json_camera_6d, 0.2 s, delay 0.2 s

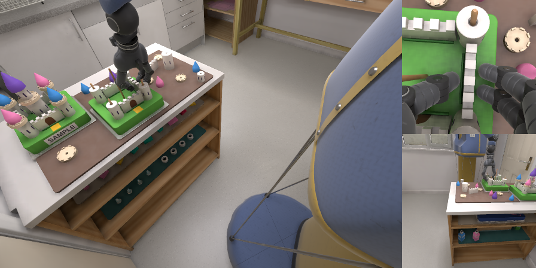R -248 -193 691, -20 37 91, 68 -61 40, 22, tips 0 -23 177, 15 21 178, -15 22 178. Camera 1305, -6 -61 -79
{"arm": {"position": [-0.248, -0.193, 0.691], "rotation": [-0.704, -0.698, 0.133, 0.682, -0.612, 0.402], "gripper": 0.022, "thumb": [0.000, -0.023, 0.177], "index": [0.015, 0.021, 0.178], "middle": [-0.015, 0.022, 0.178]}}

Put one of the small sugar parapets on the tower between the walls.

{"arm": {"position": [-0.249, -0.200, 0.680], "rotation": [-0.704, -0.698, 0.133, 0.682, -0.612, 0.402], "gripper": 0.024, "thumb": [0.000, -0.024, 0.177], "index": [0.015, 0.022, 0.178], "middle": [-0.015, 0.023, 0.178]}}
